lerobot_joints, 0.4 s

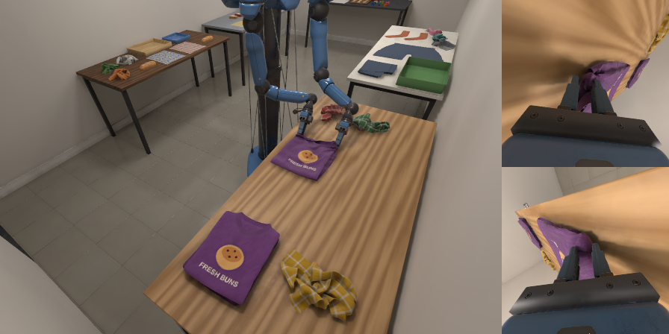R joints -57 1 81 -45 -100 27, 372 -51 840, 45 -60 -67, -29 61 -74, 27. L joints 0 10 70 47 -62 -165, 570 72 840, 36 -65 -67, 37 -56 74, 26. Torso joints 767. Base. Camera 1422 -906 1798, -66 31 -68, 46 89 -4
{"right_j1.pos": -57.2, "right_j2.pos": 1.2, "right_j3.pos": 80.9, "right_j4.pos": -45.2, "right_j5.pos": -99.6, "right_j6.pos": 27.4, "right_grip.pos": 28, "left_j1.pos": 0.2, "left_j2.pos": 10.4, "left_j3.pos": 69.6, "left_j4.pos": 47.4, "left_j5.pos": -61.9, "left_j6.pos": -164.6, "left_grip.pos": 28, "t1.pos": 766.9, "forward.pos": 0.0, "left.pos": 0.0, "turn_left.pos": 0.0}

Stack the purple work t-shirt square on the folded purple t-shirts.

{"right_j1.pos": -57.7, "right_j2.pos": 1.4, "right_j3.pos": 80.7, "right_j4.pos": -45.3, "right_j5.pos": -100.1, "right_j6.pos": 27.7, "right_grip.pos": 28, "left_j1.pos": 0.6, "left_j2.pos": 10.1, "left_j3.pos": 70.1, "left_j4.pos": 47.6, "left_j5.pos": -62.2, "left_j6.pos": -164.9, "left_grip.pos": 28, "t1.pos": 766.9, "forward.pos": -4.4, "left.pos": 7.1, "turn_left.pos": 0.0}
